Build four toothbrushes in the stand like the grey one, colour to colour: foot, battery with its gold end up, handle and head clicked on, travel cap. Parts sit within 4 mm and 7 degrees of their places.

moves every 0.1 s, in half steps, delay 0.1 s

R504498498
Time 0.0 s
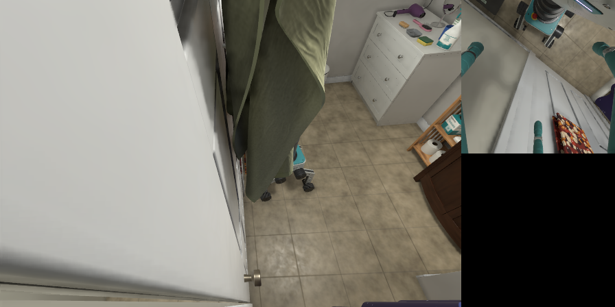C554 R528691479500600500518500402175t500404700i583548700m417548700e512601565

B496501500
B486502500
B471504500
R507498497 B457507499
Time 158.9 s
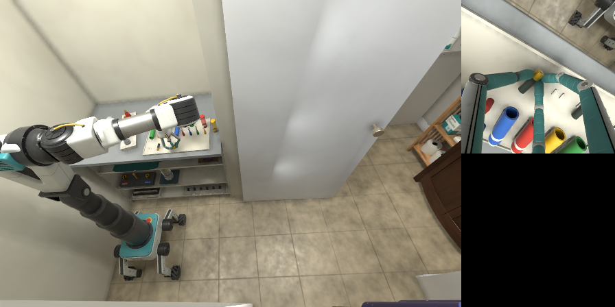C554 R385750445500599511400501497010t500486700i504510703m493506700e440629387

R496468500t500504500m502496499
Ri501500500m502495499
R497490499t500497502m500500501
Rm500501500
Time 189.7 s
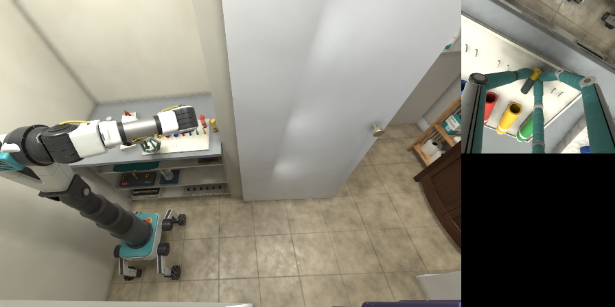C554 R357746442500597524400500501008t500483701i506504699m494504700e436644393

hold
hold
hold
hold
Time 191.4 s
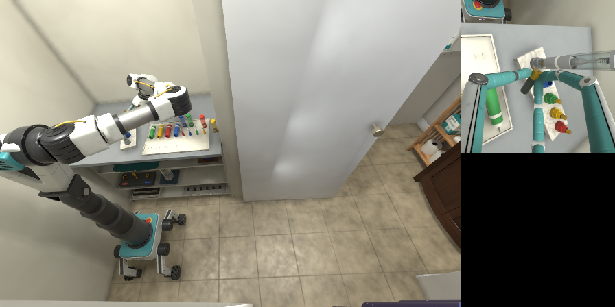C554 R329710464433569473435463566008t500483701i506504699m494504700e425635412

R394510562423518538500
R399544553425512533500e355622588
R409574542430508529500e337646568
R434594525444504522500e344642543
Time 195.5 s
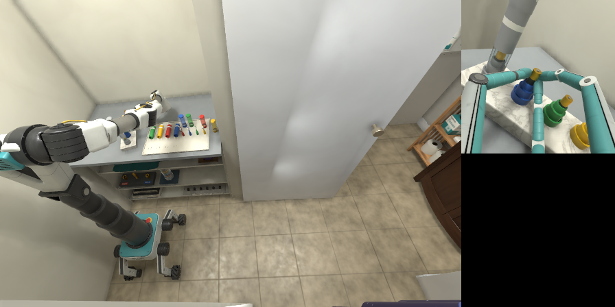C554 R305735475414517452451499587008t500482701i506504699m494504699e376672433

Rt500496498m501499500
Rt500494499i499499501
Rt500491500i499500500m501499500
Rt500490501
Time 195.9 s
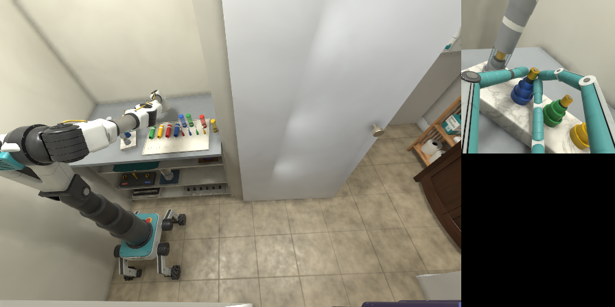C554 R305735475414517452451499587014t500474699i506503700m494503700e376672433

Rt500495501m500500499
Rt500499500m500500499
Rt500502500
Rt500502499
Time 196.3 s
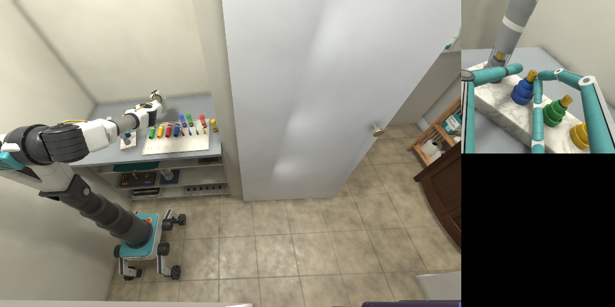C554 R305735475414517452451499587017t500468700i506503700m494503699e376672433

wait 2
R514474507499498498500
R530448518499496494500
R549418526498492475500e542434521
R560404526497488453500m501500500
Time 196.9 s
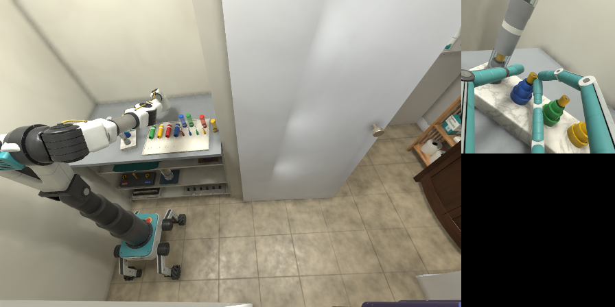C554 R308731477415519451450500587017t500469699i506503700m494503699e379668434

R567402523492492433500
R568412516488500424500
R568428511486512419500
R568440509487522421500e570398491
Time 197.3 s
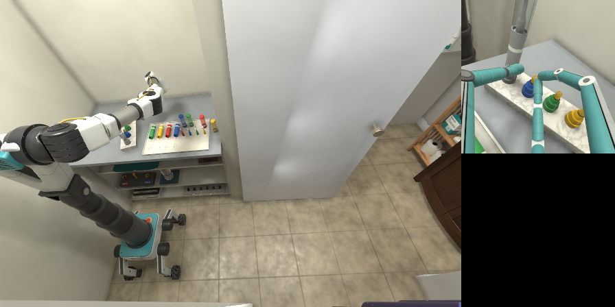C554 R320718481428544446451523584017t500469699i506503700m494503699e393650435

R569452507489532422500e568402485
R567460503493538424500e564408481
R568472501495544425500e560418473
R566480497497550429500e555428471
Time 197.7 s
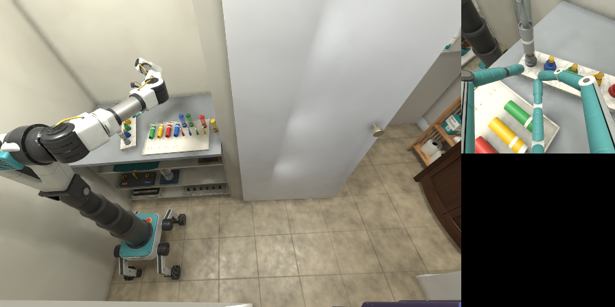C554 R333712483445570454482544588017t500469699i506503700m494503699e404634432

R566490495498556435500e554440465
R565496493499562439500
R561504490499566444500
R561510489498568446500
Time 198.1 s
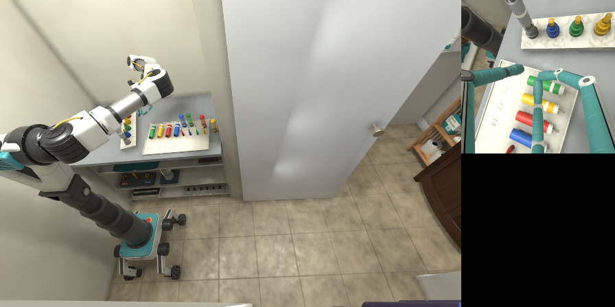C554 R345712483462587467527544586017t500469699i506503700m494503699e413625426

R557518486500570450500
R557524486501572453500
R558530483503574457500e529480472
R555536482502576460500e523484477
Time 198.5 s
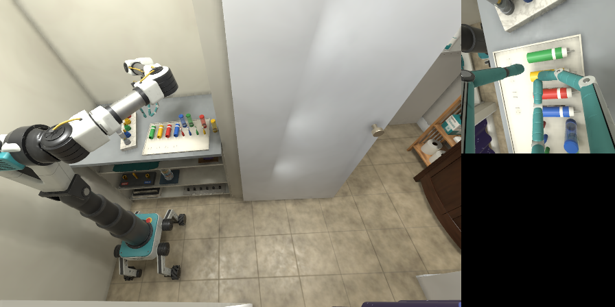C554 R355715483476594478564533570017t500469699i506503700m494503699e418621422

R555542482503578462500
R553552481504578463500
R550560484507576466500
R544566485507568471500
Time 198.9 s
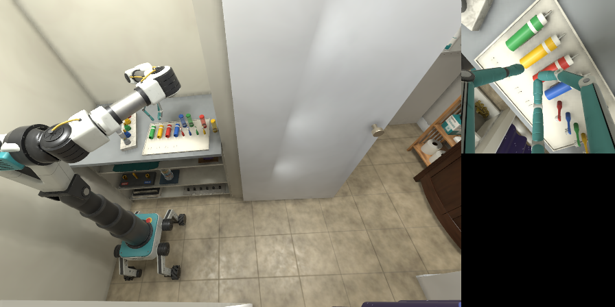C554 R367724480491599487595512530017t500469699i506503700m494503699e422620418

R531566491506548478500
R522562495503528488500
R511542500e494514507
hold
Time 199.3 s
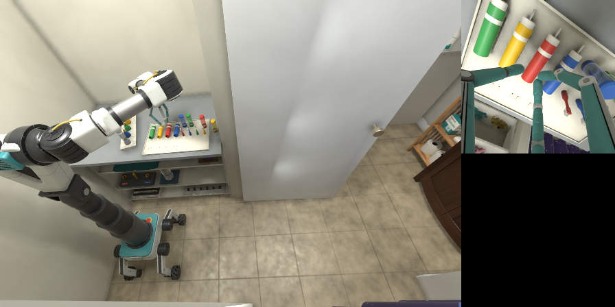C554 R373735479500600491600500504017t500469699i506503700m494503699e421624418

R499504498
hold
hold
hold
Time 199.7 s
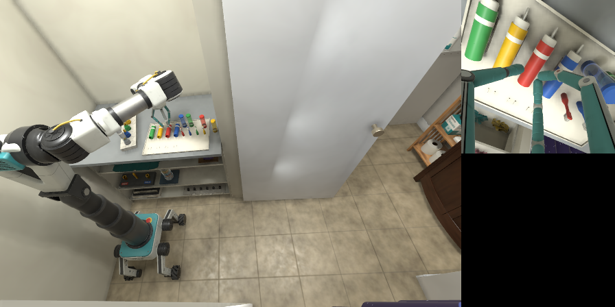C554 R373737480500600491600500503017t500469699i506503700m494503699e421623419

hold
hold
R497498499
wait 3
Rt500509500i513508500m487508500
Rt500504500i518511500m482511500
Rt500497500i520512500m480511500
Rt500493500
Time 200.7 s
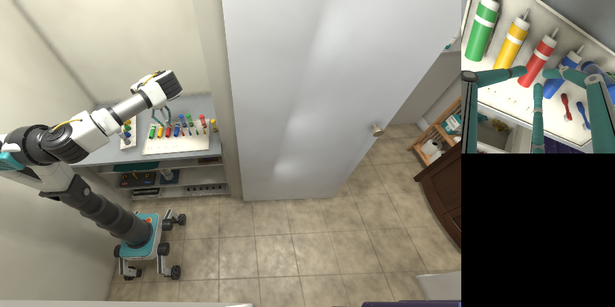C554 R373737480500600491600500503029t500475699i517509700m483510699e421623419

Rm495503500
hold
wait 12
R497500499
R498516501502502499500
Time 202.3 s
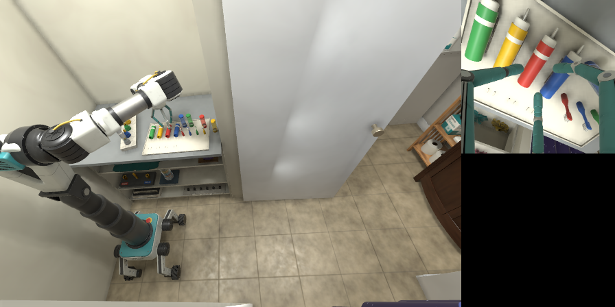C554 R373737480500600491600500503052t500468699i528516700m472516699e421623419

R496534502502504499500
R496550502
R498554501
R497548499
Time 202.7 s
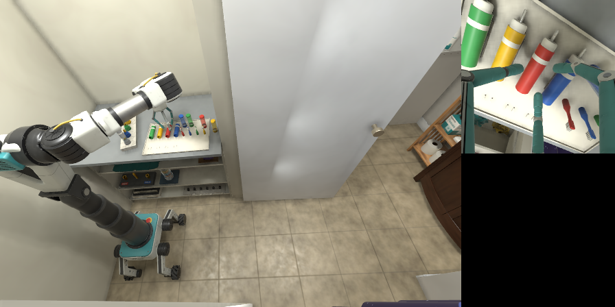C554 R373744480500600491600500502052t500468699i528516700m472516699e419627420

R498538496
R497522497
hold
hold
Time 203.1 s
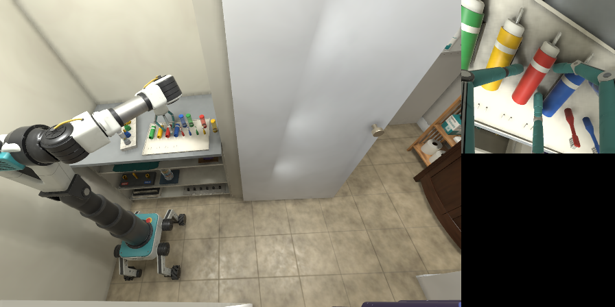C554 R373749480500600491600500502052t500468699i528516700m472516699e418630421

hold
Rt500503500i497498500m502499500
Rt500508500i492496500m507496500
Rt500504499i494497499m505497499
Rt500519495i476486492m524486492
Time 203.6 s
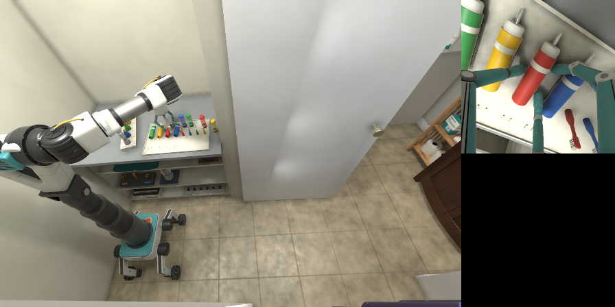C554 R373749480500600492600500502041t500473699i523514700m477514699e418630421

Rt500535486i457475479m543475479
Rt500548478i449468468m552468468
Rt500549477i464469475m535470477
Rt500547480i470467478m527468481
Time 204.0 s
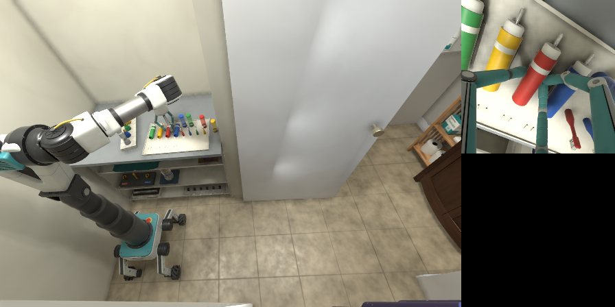C554 R373749480500600491600500502019t500476697i505511694m497511693e418630421

Rt500544482i473467481m523467484
Rt500543482i476468482m520468485
Rt500541484i479469485m517469487
Rt500539486i483470487m513470489
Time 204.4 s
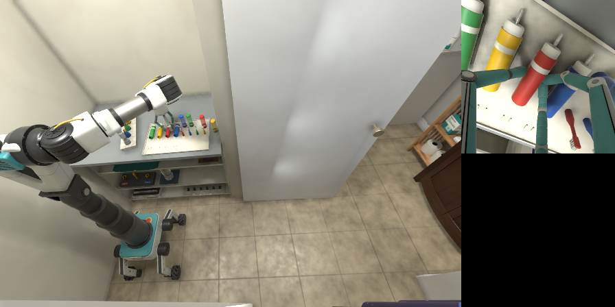C554 R373749480500600492600500502019t500475698i505511695m497511694e418630421

Rt500537487i487471489m510471491
R497482499t500535488i491473491m505473493
R495456498501498502500t500532489i480482488m518482489
R484424503503490512500t500531490i482484490m516484490e522470480
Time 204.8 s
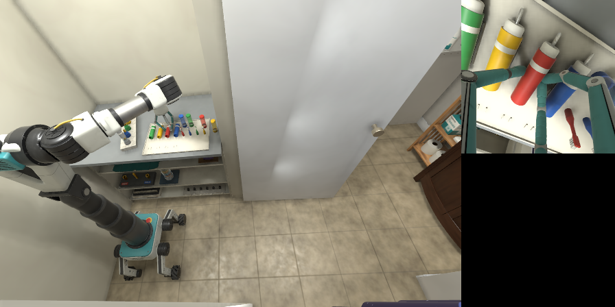C554 R373747480500600492600500502019t500474699i505509695m497509695e419629421

R467400510506478524500t500529491i484484491m514485492e527460473
R447388519511466539500t500527492i486484492m512484493
R433386525515458548500t500525493i488485493m510485494
R422394530522452554500t500524493i489485493m509486494
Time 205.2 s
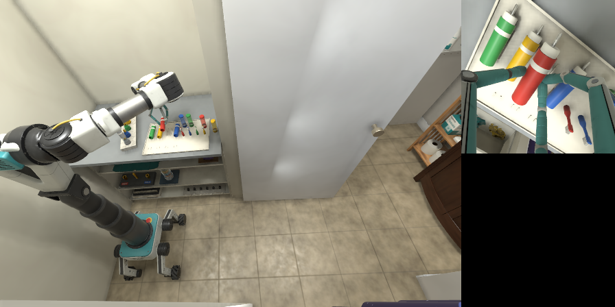C554 R366733483487599495598514515019t500474699i505510695m497510695e422624417

R413400536528450558500i490486494m508486495
R408414539533448560500t500523494m508487495
R406424544538450562500
R405436547543452562500
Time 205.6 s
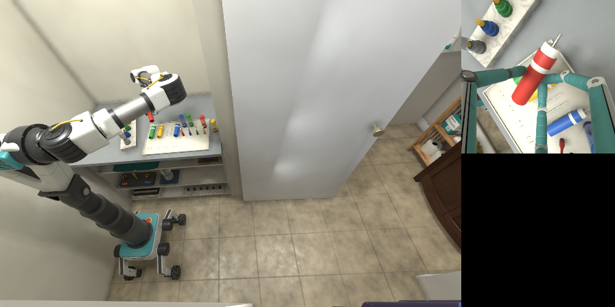C554 R348715490453588502577540549020t500474699i506511696m497510695e427625412

R404444549548454560500t500522494i491486495m507487496
R400456551555458559500t500521494i493487495m505488496e486554513
R397466554558462557500t500520495i494488496m504489497e476570519
R393476560562466556500t500519495i495488496m503489497e462588528
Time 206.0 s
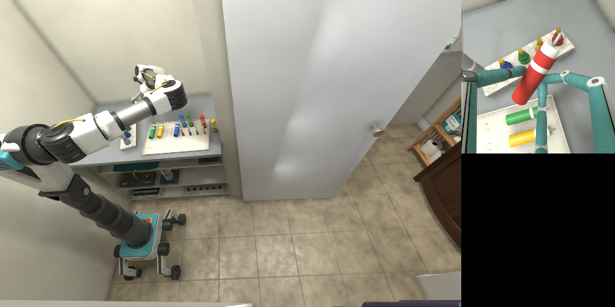C554 R331706500425565509547543577020t500474699i506511696m496510695e425633414

R389486565564470555500e445610533
R384504569565476554500e425626538
R380522570565482552500e400642540
R382544565562488547500i494487496m504489497e377658533
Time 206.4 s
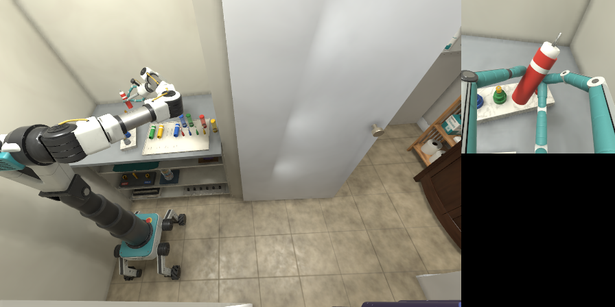C554 R314703510409539514525526593020t500474699i506511696m496510695e418646419

R392568557557492540500e355658527
R410582540544496531500e354638516
R437580521527500521500e380596510
R462560508513502510500e422554506
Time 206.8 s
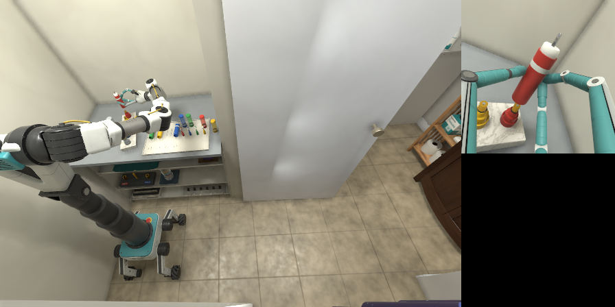C554 R296712520402514517517502599020t500474699i506511696m496510695e396670424

R482532499e460524504
hold
hold
hold
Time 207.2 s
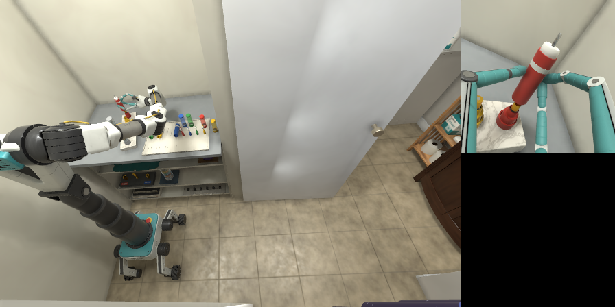C554 R293719521402510518518499598020t500474699i506511696m496510695e386677424

hold
R502504499497500497500
R504510500496502495500
R503520501
R502524499
R498526496
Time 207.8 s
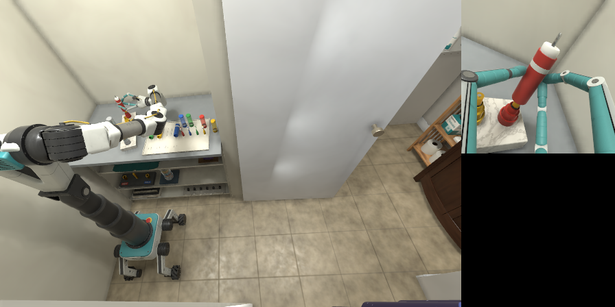C554 R294721521403512518519500598020t500474699i506511696m496510695e386678425

R497522497
R497520497
R497516499
R499510498
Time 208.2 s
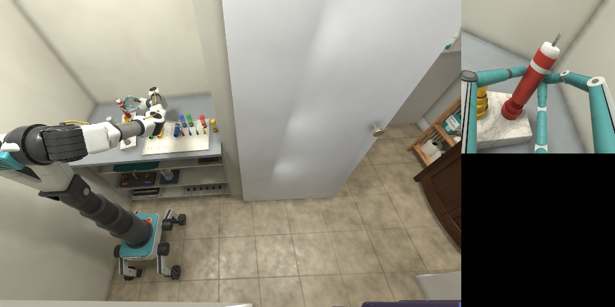C554 R294725521403513518519501598020t500474699i506511696m496510695e383679425

hold
hold
hold
R498506496t500525493i488483493m510486494
R501516497t500539485i472474481m527477483
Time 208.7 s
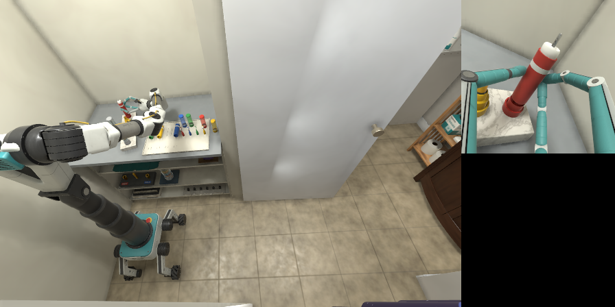C554 R294727521403513518519500598020t500474699i506511696m496510695e382679425

R501522497t500550478i460467470m538470472
R503522497t500550477m538470471
R505526496499500498500
R507532497
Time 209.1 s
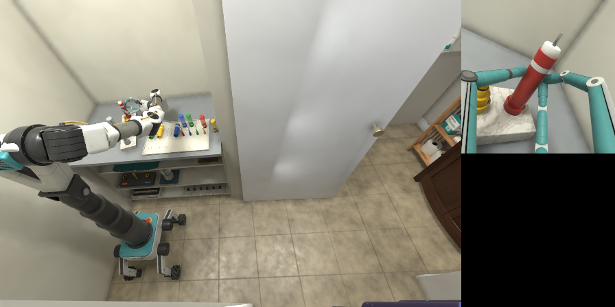C554 R294729521402511518518501598018t500475698i505510695m499510694e378679427

Ri460468470m536470472
Ri459470471
R505520498
R503510497
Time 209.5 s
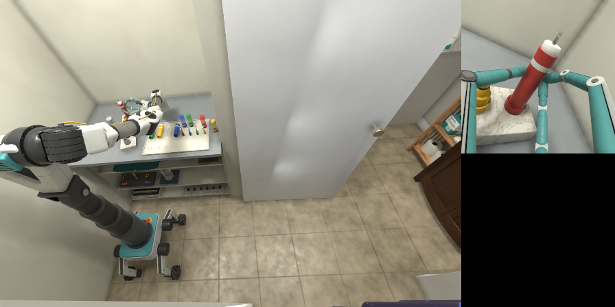C554 R294729521402511518518501598018t500474698i506510695m499510694e376679428

R501502497
R498496496
R498496496
hold
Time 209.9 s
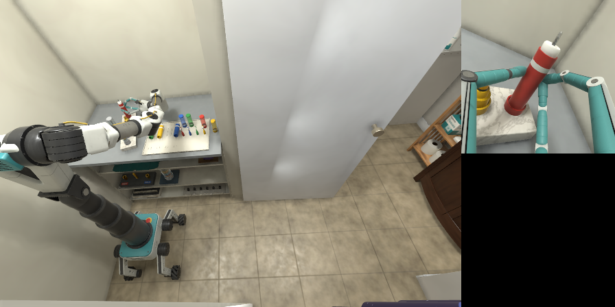C554 R294729521402512518518502598018t500475698i505510695m498510694e379679426

hold
hold
Rt500539485i469476480m529477481
Rt500514496i489491495m510491495
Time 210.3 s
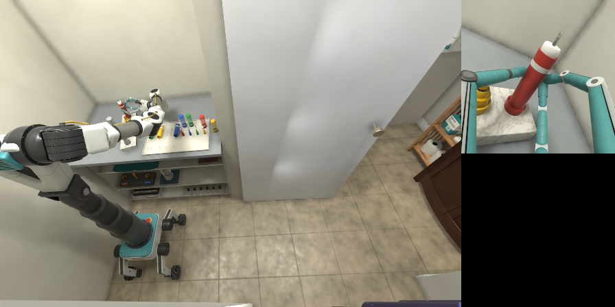C554 R294728521402513518519501598019t500475698i505510695m498510694e380679426

Rt500499500i500500501m500500501
Rt500499500i501500500m499500500
Rt500499500i501500500m499501500
Rt500499500i501500499m498501499
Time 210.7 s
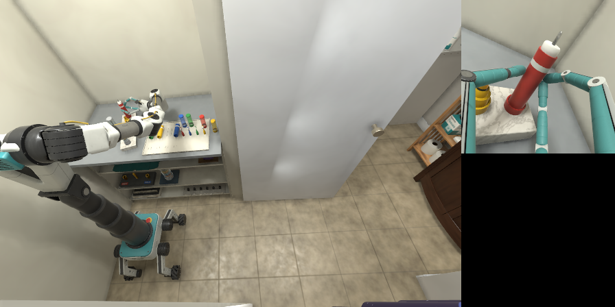C554 R294729521403513518519501598023t500472699i507512696m497511695e380680426

Rt500495500i507502500m492503501
Rt500490500i518506502m482505503
Rt500493501i518505503m481504504
Rt500498501i511502503m486502503
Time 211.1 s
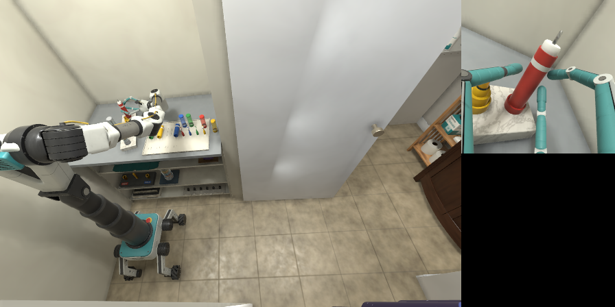C554 R294729521403513518519501598043t500464699i520516698m483515697e380680426

Rt500503500i504500501m493501501
Rt500504500
Rt500504500i501500500m498500500
Rt500502500
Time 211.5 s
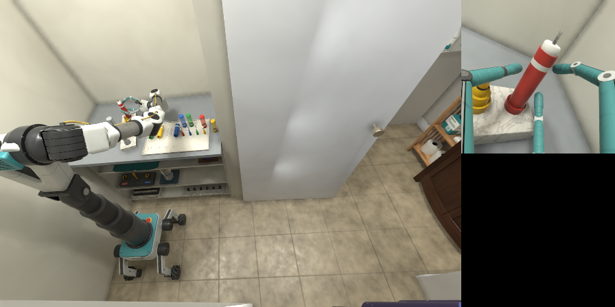C554 R294729521403513518519501598051t500467699i527517699m473516699e380680426

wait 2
R527492492e516492502
R557486486500498500500e535486495
R590474480495492493500
R604462474489484485500
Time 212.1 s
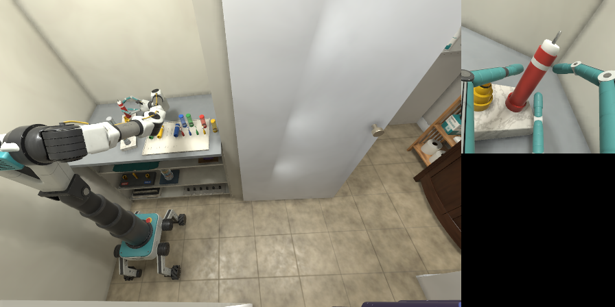C554 R299728520402513518518501598051t500468699i527516699m473516699e385678425

R608450468474478470500
R607446461459480457500
R601446456450486446500
R592452451448496438500e586396497
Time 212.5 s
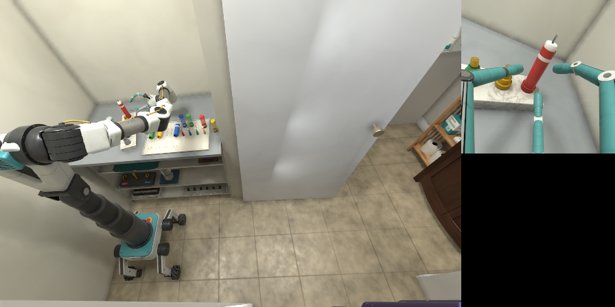C554 R317722514405531504509514599051t500468699i528516699m472516699e399666425

R579460447451508434500e585396489
R571466447455518432500e577396486
R561472445459526433500e567404479
R556478444462532434500e553416481
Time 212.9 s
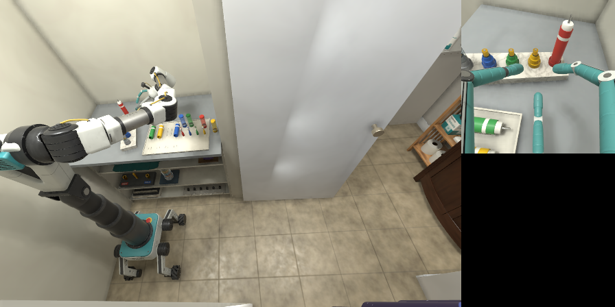C554 R332718506422562495522535591051t500468699i528516699m472516699e413649422

R550484445465540437500
R547490444468546438500
R545496443471552440500
R543502444473556444500
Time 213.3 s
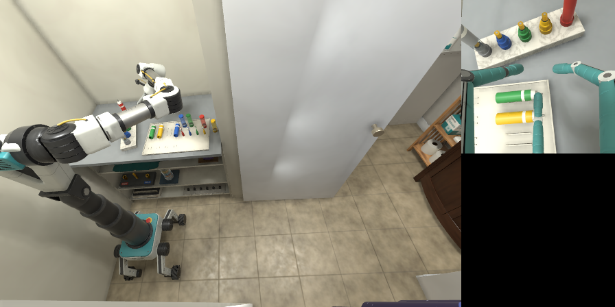C554 R342717497448585494555538574051t500468699i528516699m472516699e420637419

R540510443477560447500
R538518444477564449500
R537528444480566450500
R534540448483568453500
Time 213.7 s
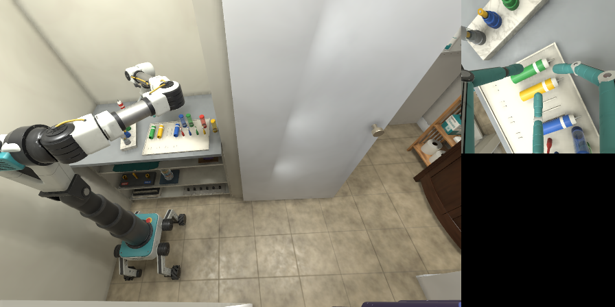C554 R351720488474596495585526546051t500468699i528516699m472516699e422633417

R529554457487566456500
R524564465489560461500e478512520
R518568477492544471500
R511562486496526482500
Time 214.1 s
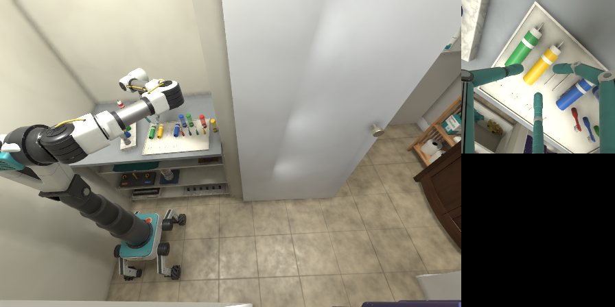C554 R358729481495600492599505510051t500468699i528516699m472516699e419635420

R507542490
hold
hold
hold
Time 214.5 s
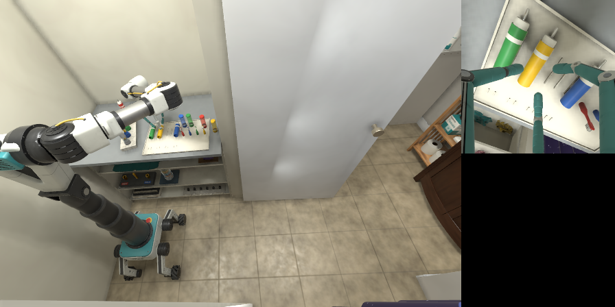C554 R359736479500600491600500503051t500468699i528516699m472516699e418637420

R497498499
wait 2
R496516500
R496534502501502502500
R496552500
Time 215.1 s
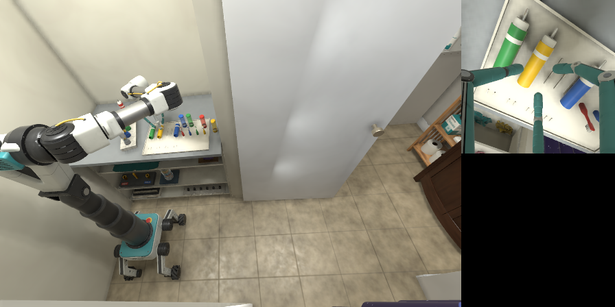C554 R359738480500600491600500503051t500468699i528516699m472516699e417638421

R497556499
R497548497
R497538499
R497522499
